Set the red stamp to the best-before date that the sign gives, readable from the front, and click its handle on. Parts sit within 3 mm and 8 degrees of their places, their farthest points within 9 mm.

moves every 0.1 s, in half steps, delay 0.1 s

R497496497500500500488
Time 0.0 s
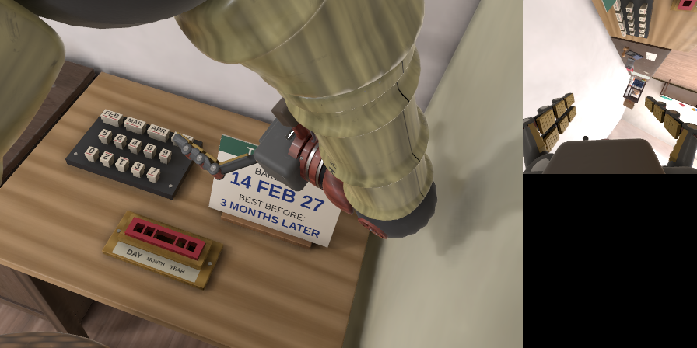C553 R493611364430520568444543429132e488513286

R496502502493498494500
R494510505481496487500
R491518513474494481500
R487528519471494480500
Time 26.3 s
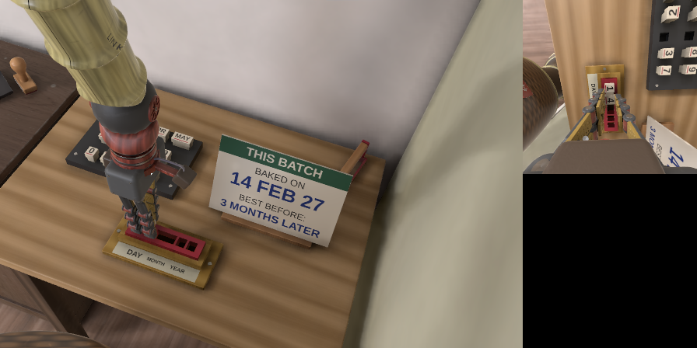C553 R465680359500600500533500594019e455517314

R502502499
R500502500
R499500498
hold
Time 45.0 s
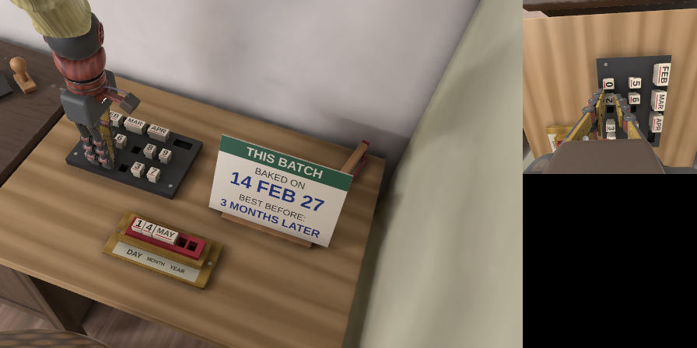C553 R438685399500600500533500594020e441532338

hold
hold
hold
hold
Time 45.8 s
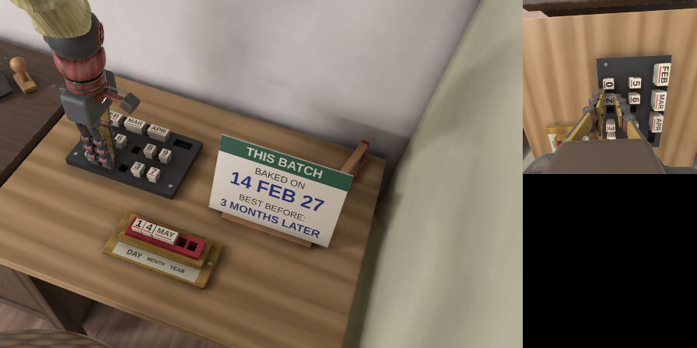C553 R438685399500600500533500594019e441532338

R502470499
R502466499
R501464497500510500500
R503466497500520500500
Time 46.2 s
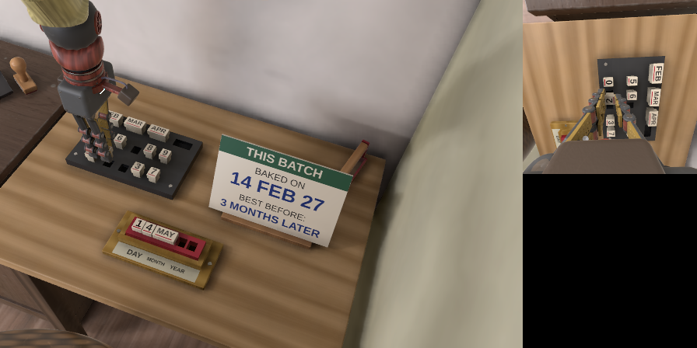C553 R438680400500600500533500594019e441529335

R505466496500530500500
R506466493500536500500
R510468489500540500500
R513472485500540500500
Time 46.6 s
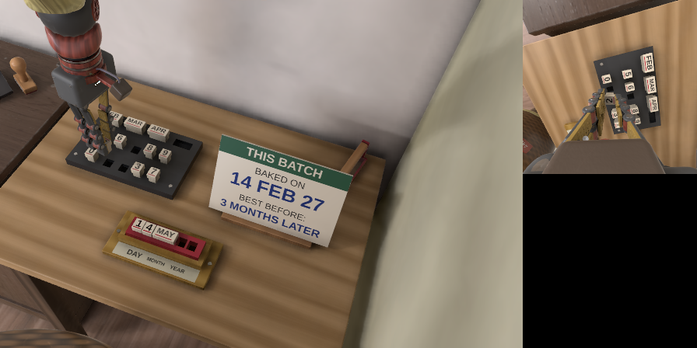C553 R439674399500600500551500586019e441524331

R518478481500540500500
R521484477500540500500
R522490477499540498500
R523496474497540499500
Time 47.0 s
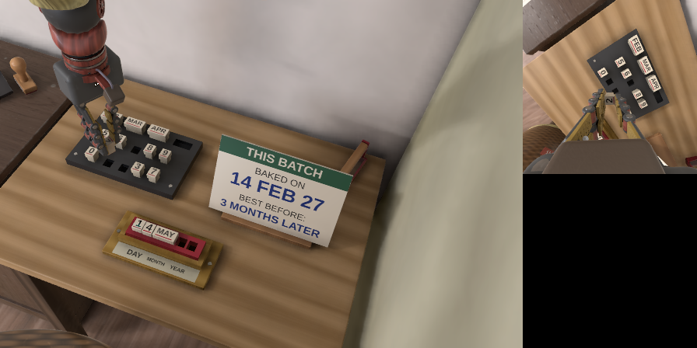C553 R442669395500600501576500565019e443521327

R523496474500540500500
R523496474500540500500
R522496475499540498500
R522498475499540498500
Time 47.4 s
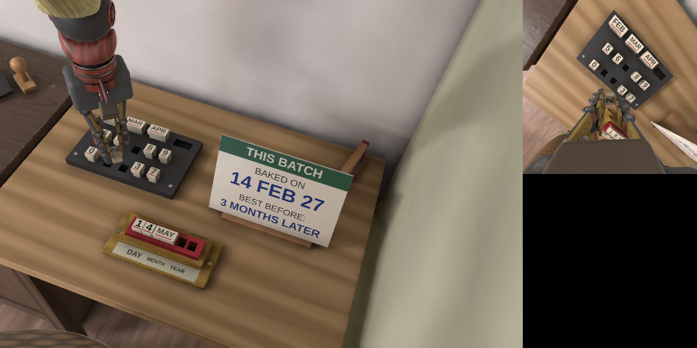C553 R447669390500600500592500540019e445519324

R522498475500540500500
R523498474500540500500
R523496474500538500500
R523496474499538498500
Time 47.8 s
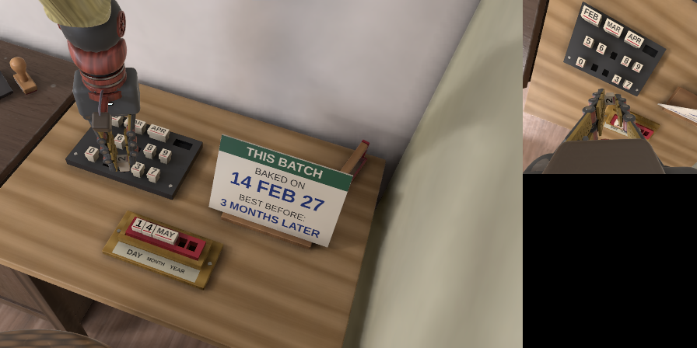C553 R452669385500600500599500512019e447518321

R522496475499540498500
R521496477500540500500
R522498475500540500500
R523498472500540500500
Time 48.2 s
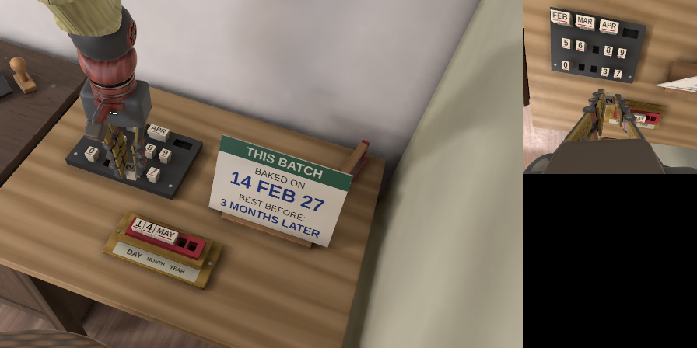C553 R456669380500600500599500484019e449516319

R523498472499540498500
R522496475499540498500
R522496477500540500500
R522496477500538500500
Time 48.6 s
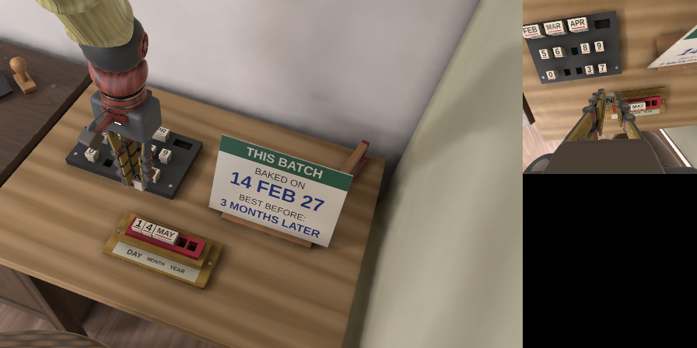C553 R461669375500600500590500456019e451515316

R522498475499540498500
R521498473499540498500
R522496475500540500500
R522496475500540500500
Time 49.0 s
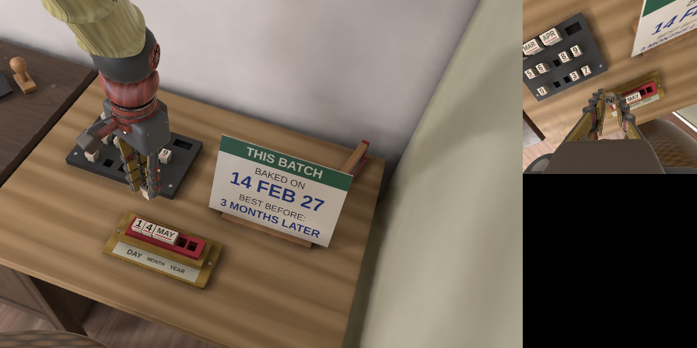C553 R465670370500600500573500432019e453514313

R521498473499540498500
R522498475499538498500
R522496475502538499500
R522496475500540500500
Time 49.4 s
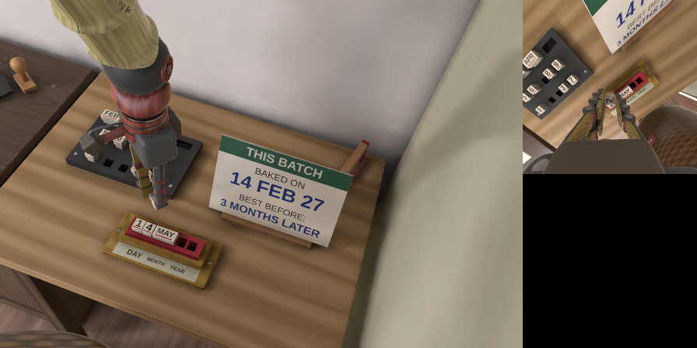C553 R470669366500600500551500414019e456513311

R521498473499540498500
R522498475499540498500
R522498475499540498500
R522498475500540500500
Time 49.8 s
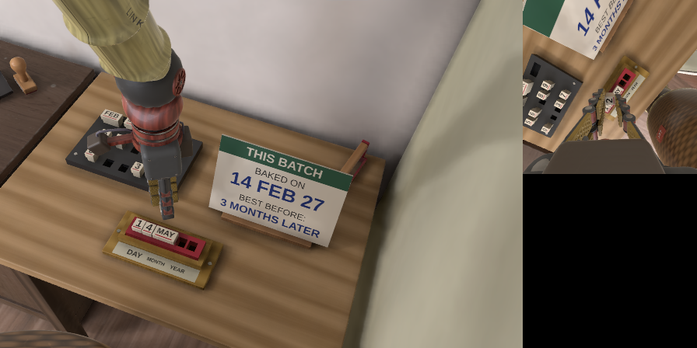C553 R474670360500600500524500403019e458512308

R520500476500540500500
R518506477499540498500
R517512479499540498500
R514518483499540498500
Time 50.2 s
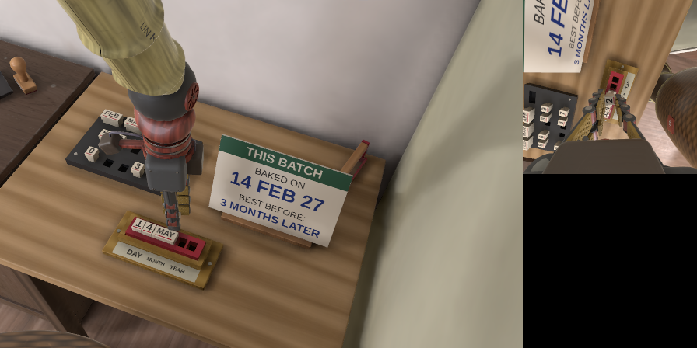C553 R478670356500600500499500400019e460512306

R508520488500540500500
R504520494502536499500
R501510497502522499500
hold
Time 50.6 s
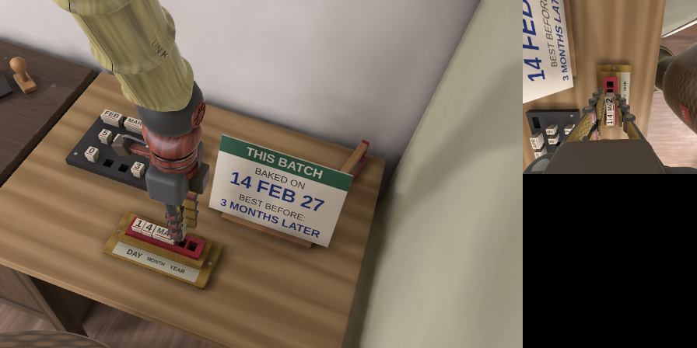C553 R480675354500600500471500404019e462514308

R499496498500502500500
hold
hold
hold
hold
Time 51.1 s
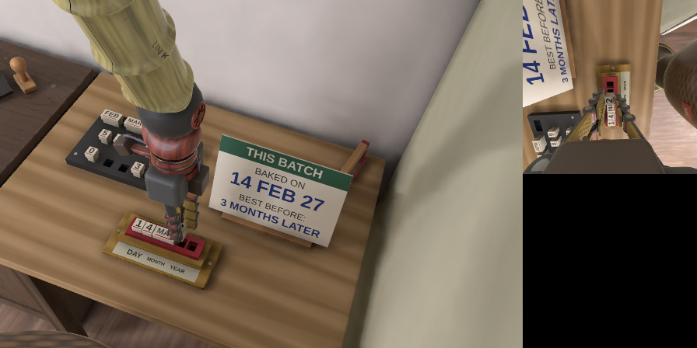C553 R480676354500600500467500406019e462514308

R498496496
R497496497
hold
hold
hold
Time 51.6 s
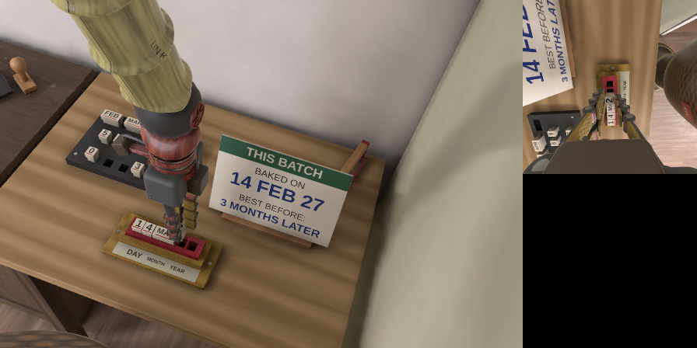C553 R480675354500600500467500406019e462514308

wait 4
R499498498
R501500497
R500506496
R502512495
R503514497
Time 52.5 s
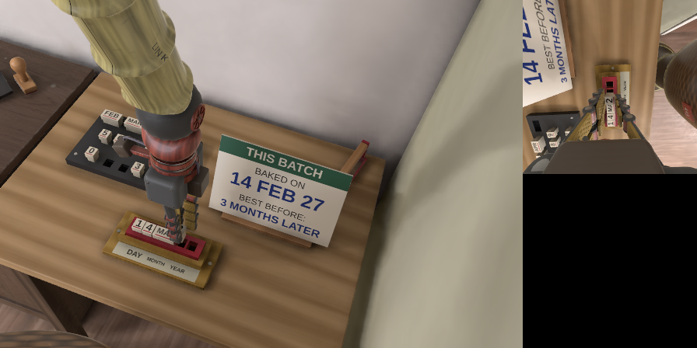C553 R480676354500600500467500406019e462515309

R503512497
R499510498
R497506499
R499502498
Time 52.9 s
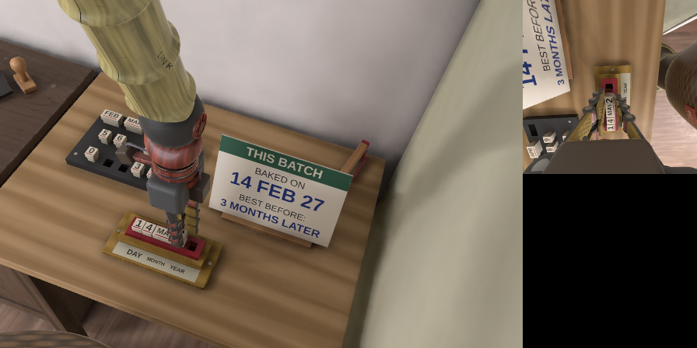C553 R480680354500600500467500406019e464517311

hold
hold
R499500498
R499502498
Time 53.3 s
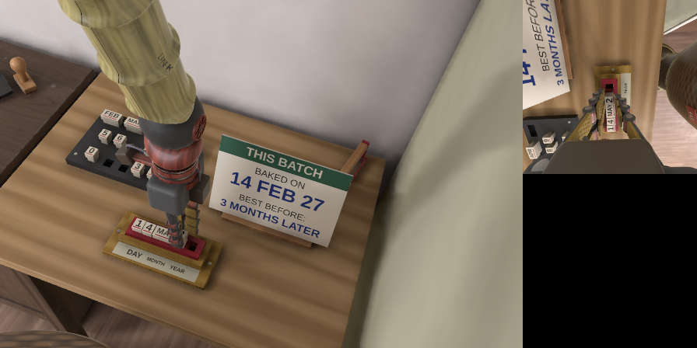C553 R481680353500600500467500406019e464517312

R499502498
hold
hold
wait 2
R502498499
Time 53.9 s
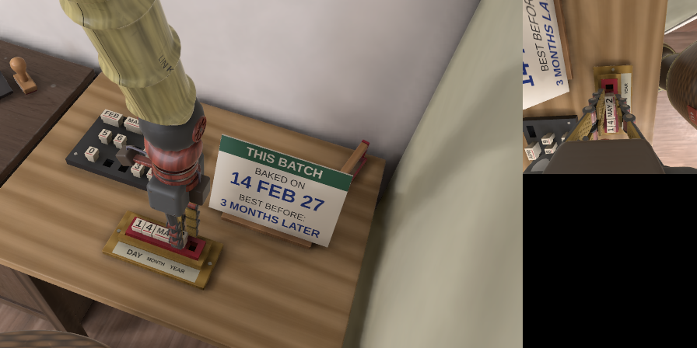C553 R481681354500600500467500406019e464517312

R503502501
R500506500
R500510500
R499510498
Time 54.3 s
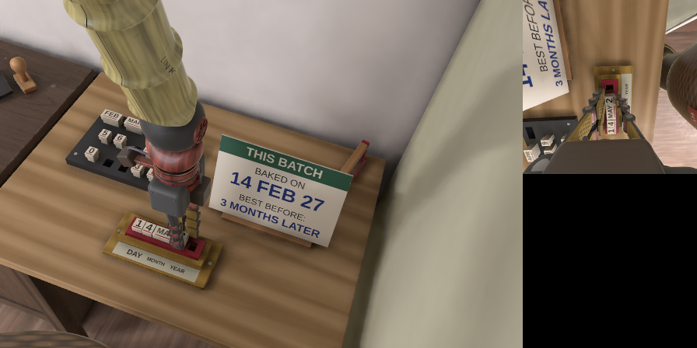C553 R481682354500600500467500406019e465518313

R499508498
R498506496
hold
hold
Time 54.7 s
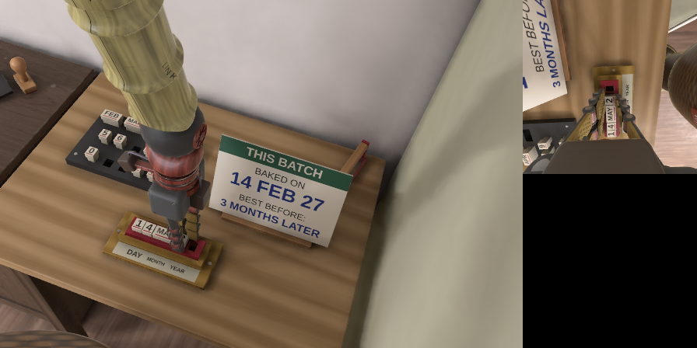C553 R481684354500600500467500406019e465520314

R498500496500500500517
hold
hold
hold
hold
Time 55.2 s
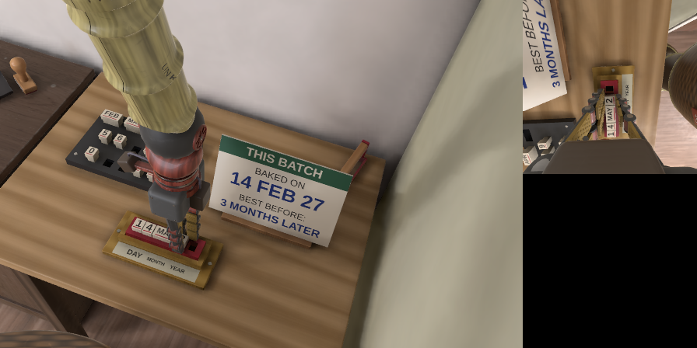C553 R481684353500600500467500406021e465520314

R500498500
R500496500
R500488500
R497478499
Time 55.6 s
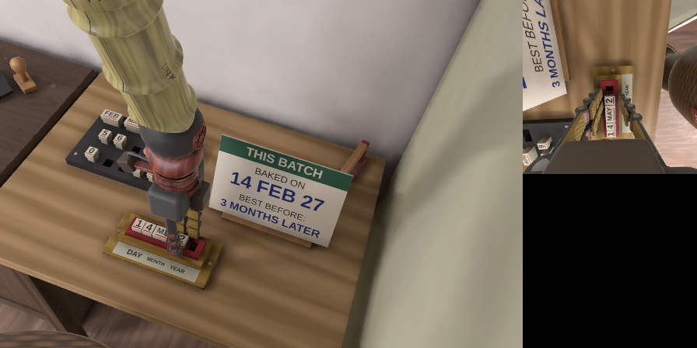C553 R481684353500600500467500406036e465520314

R496462502
R493452508
R487458524
R481470541
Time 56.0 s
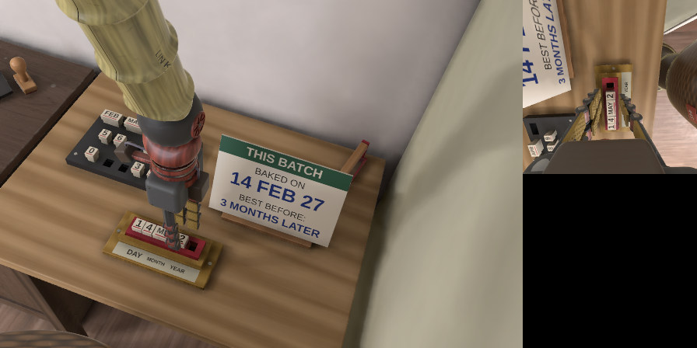C553 R480678354500600500467500406036e463516310

R471486562
R463494578
R458498587
R456498588
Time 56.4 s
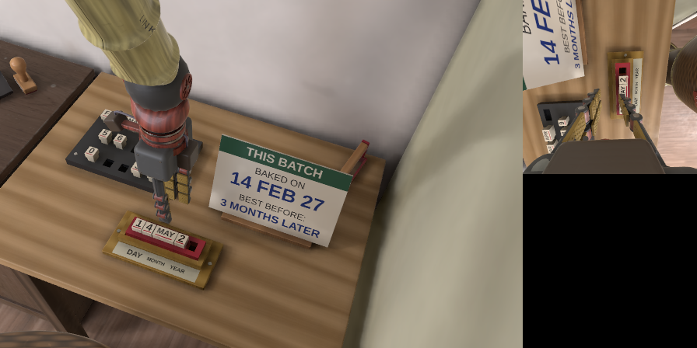C553 R475674364500600500467500406036e459516314

R458498583
R462500576
R470510560
R480518542
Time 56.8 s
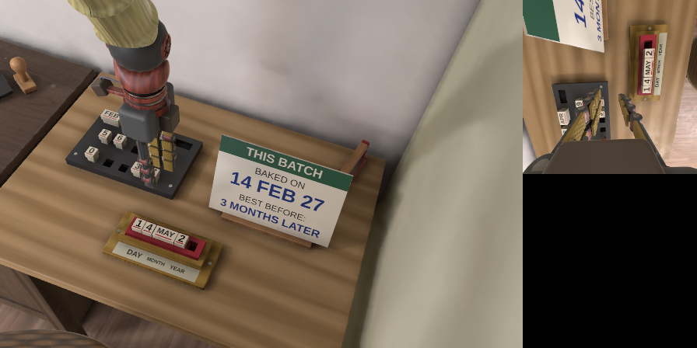C553 R466675384500600499467500406036e455521324

R489522520
R496518506
R499510498
R501502497
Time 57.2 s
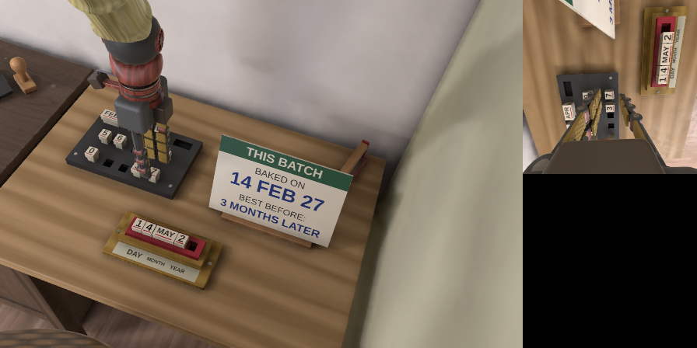C553 R462679391500600500467500406036e454525329

hold
hold
R502502499
R502510499
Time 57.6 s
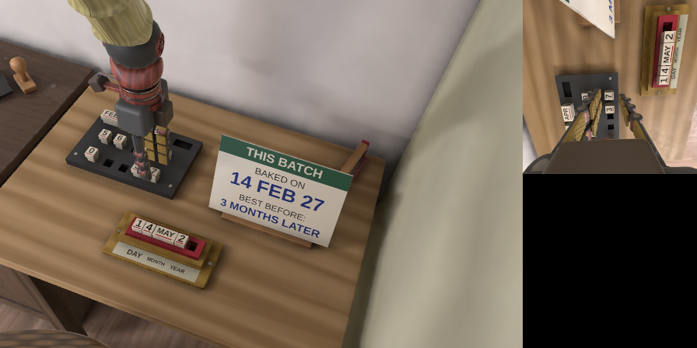C553 R463680390500600500467500406036e454526330

R502518499
R502520499
R501516497
R501510497
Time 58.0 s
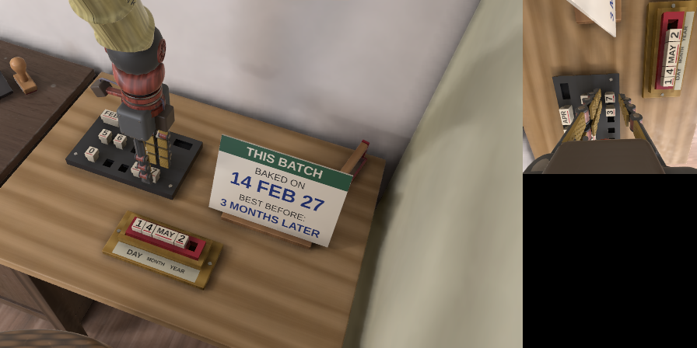C553 R463683391500600500467500406036e454528332

R501504497
hold
hold
R499496498500500500464
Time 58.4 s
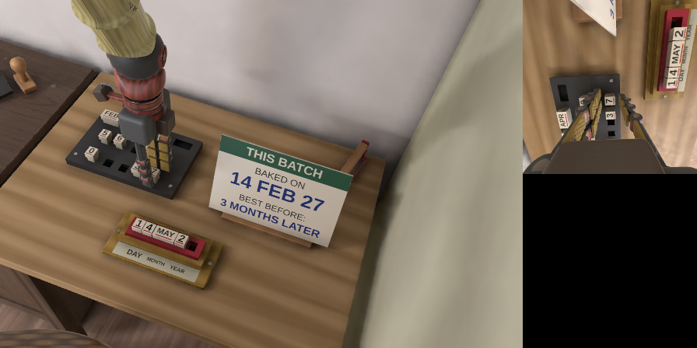C553 R463685391500600500467500406036e454529333

hold
hold
hold
hold
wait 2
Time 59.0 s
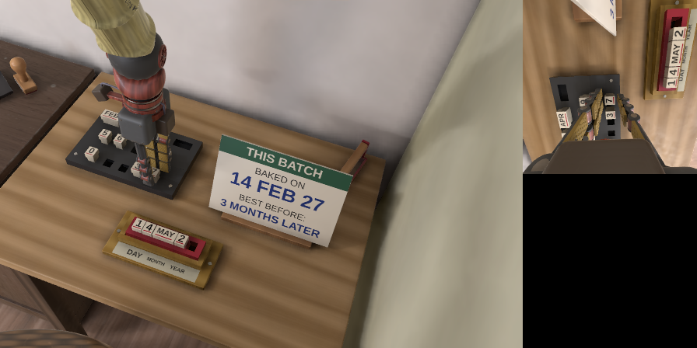C553 R463685391500600500467500406027e454529333

hold
hold
hold
hold
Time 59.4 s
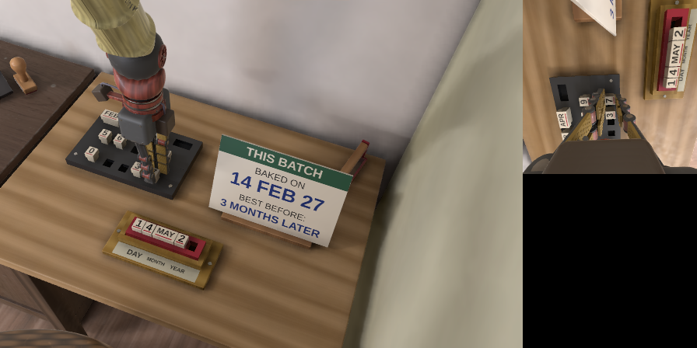C553 R463685391500600500467500406020e454529333

hold
hold
hold
R501488497
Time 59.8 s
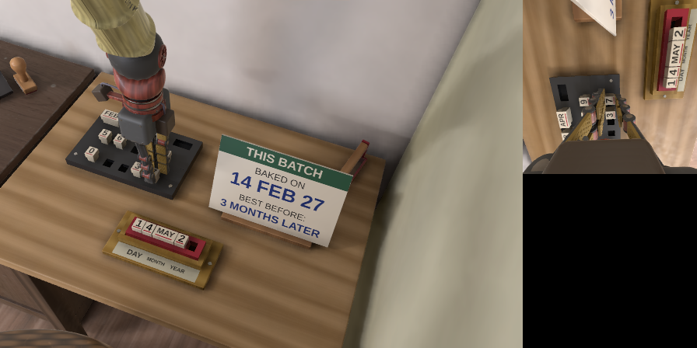C553 R463685391500600500467500406019e454529333

R501476497
R500460500
R501448497
R505440491
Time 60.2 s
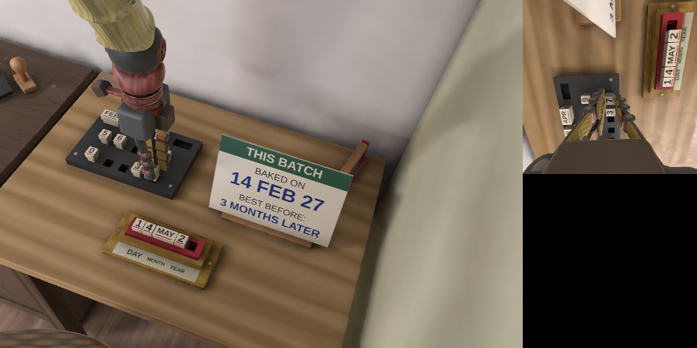C553 R463682391500600500467500406019e454527331

R510442482
R519456465
R529474447
R539488427
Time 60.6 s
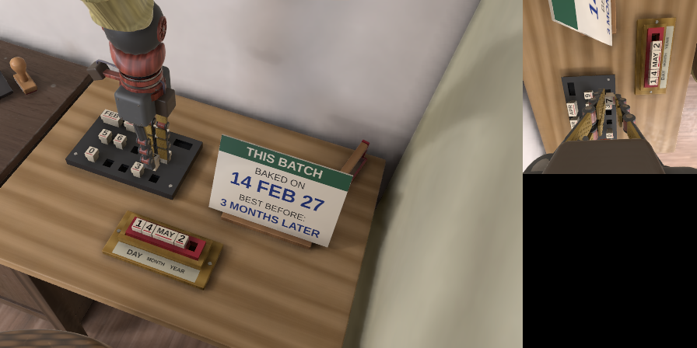C553 R465670387500600501467500406019e454519322

R547494415
R551496409
R551496409
R548498412
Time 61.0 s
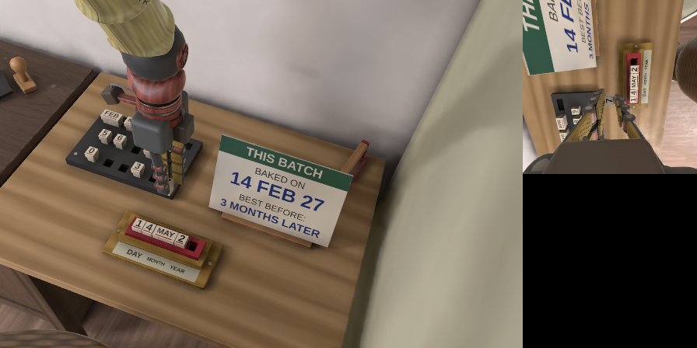C553 R474669371499600501467501406019e458514313

R543502421
R534514439
R524524456
R513526475
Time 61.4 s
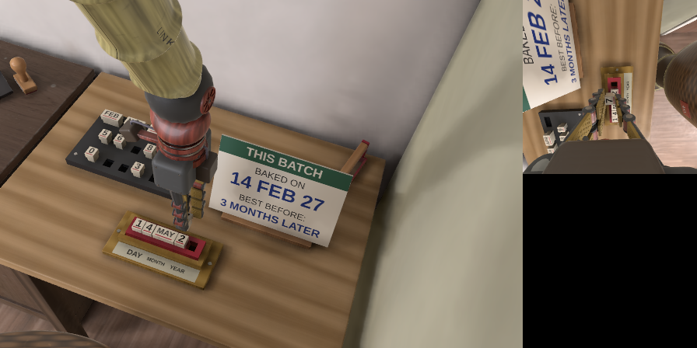C553 R483670356499600501467501406019e463512305

R504520489
R500510496
hold
R499496498
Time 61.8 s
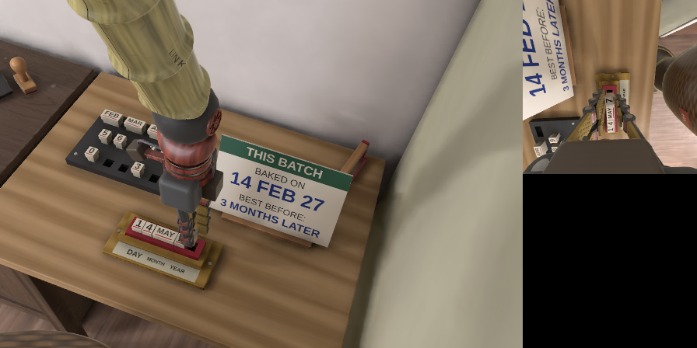C553 R485676352500600500467500406019e465514307

hold
hold
hold
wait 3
R499504498
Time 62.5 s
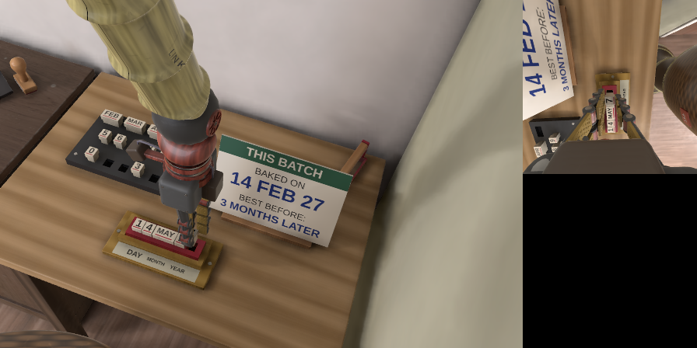C553 R485675352500600500467500406019e465514307

R497510499
R499514498
R502512499
R501510497
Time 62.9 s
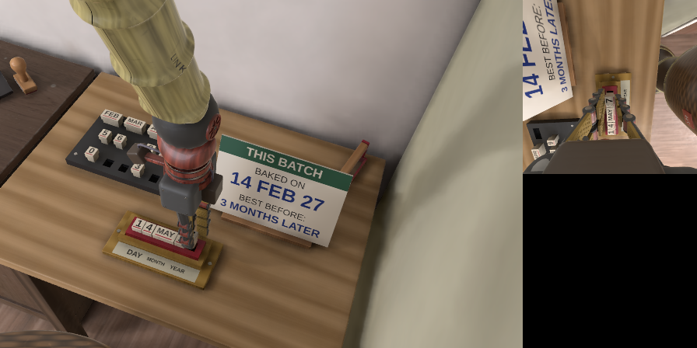C553 R485678352500600500467500406019e465516309

R497506499
R497504497
R498500496
R500500496
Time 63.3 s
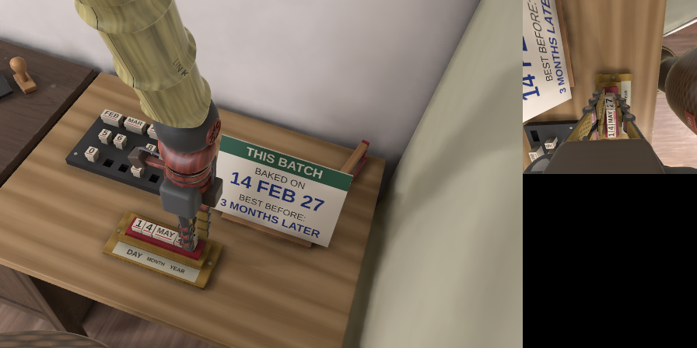C553 R485680352500600500467500406019e466517310

R501500497
R500500500
R499500498
R499500498
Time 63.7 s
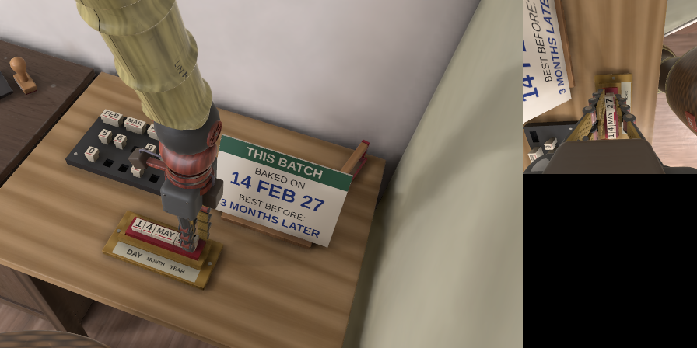C553 R486680352500600500467500406019e466517310

hold
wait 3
R500498500
R500502500
R500508500
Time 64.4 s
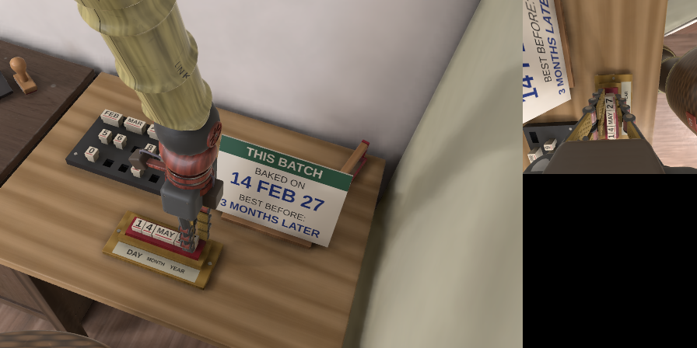C553 R486681352500600500467500406019e467518311

R500510500
R500510500
R499508498
R499506498
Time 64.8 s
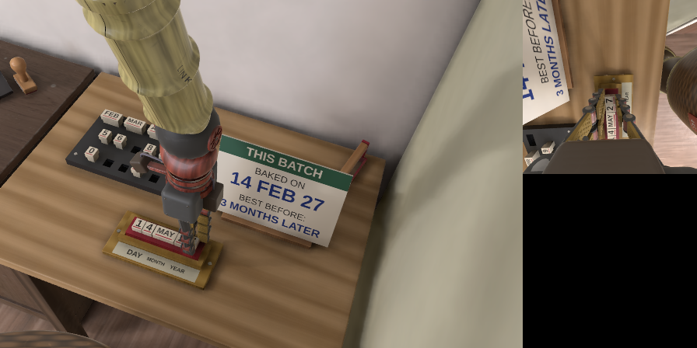C553 R486683352500600500467500406019e467519313

hold
hold
R499498498500500500521
hold
hold
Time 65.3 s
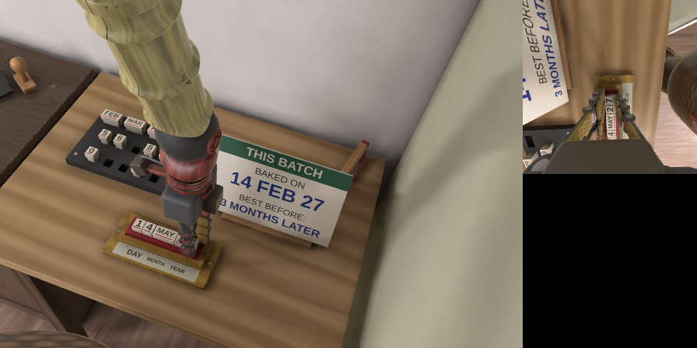C553 R486684352500600500467500406019e468520313

hold
hold
hold
hold
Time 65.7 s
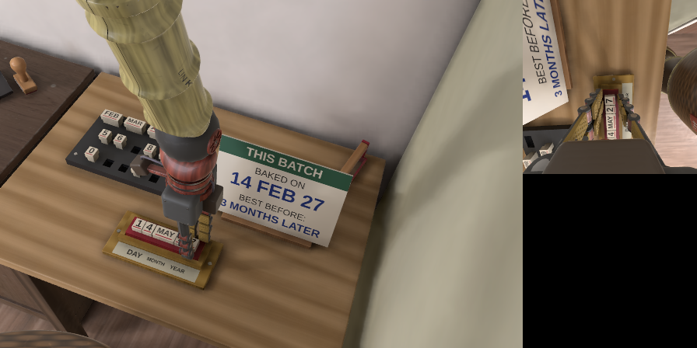C553 R486684352500600500467500406035e468520313

hold
R499496498
R499486498
R499474498500498500500
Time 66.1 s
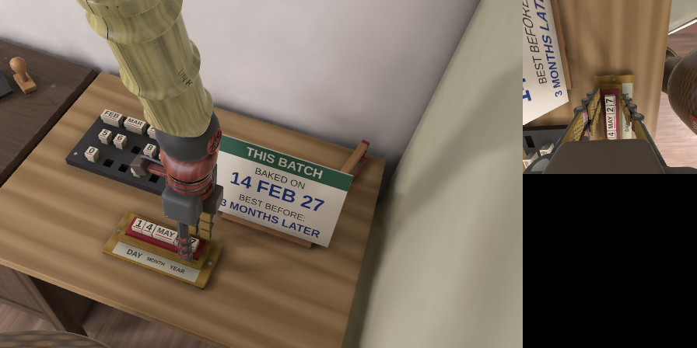C553 R486684352500600500467500406040e468520313

R505452502500488500500
R511432506500478500500
R524414513500472500500
R536406521500468500500
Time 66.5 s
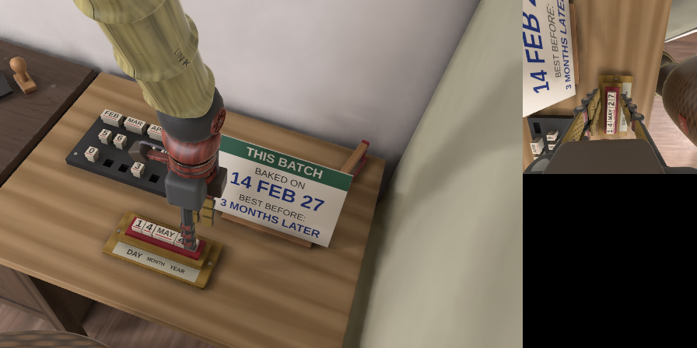C553 R487673353500600500477500403040e465515307

R549408530500466500500
R559416539500466500500
R570428543498468501500
R576436547498468501500
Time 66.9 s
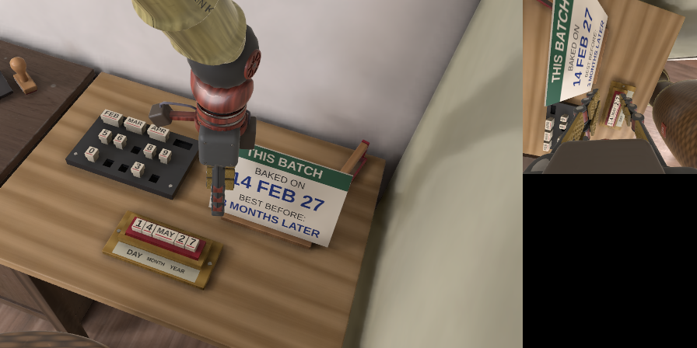C553 R498655360500600501501501400040e464508299

R582446551500466500500
R585454552500466500500
R588466553500466500500
R588474554502468499500
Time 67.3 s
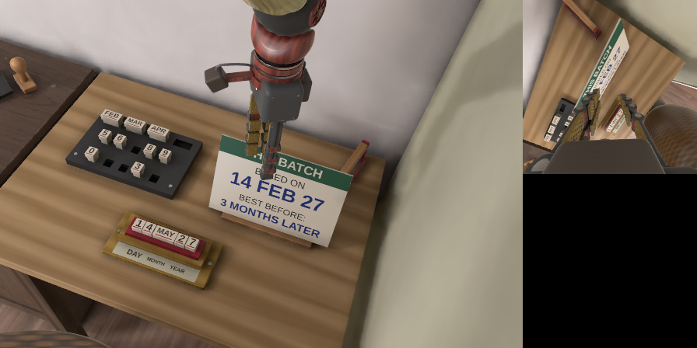C553 R515645370500600500525500403040e470509302

R589488556502468499500
R591498555502466499500
R588512554502466499500
R588524553501468497500
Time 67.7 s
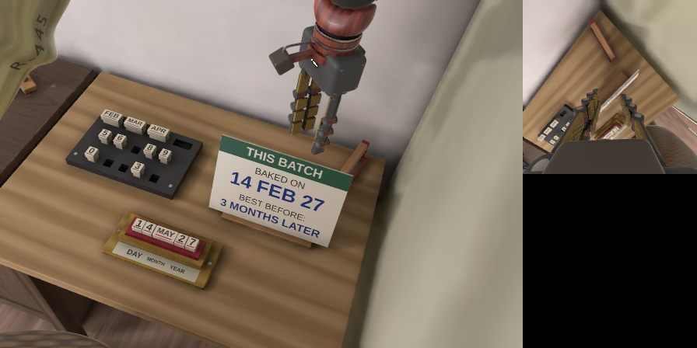C553 R532643381499600500545500410040e481516311

R581540549501468497500
R575556545502466499500
R564570539502466499500
R552578533504466498500
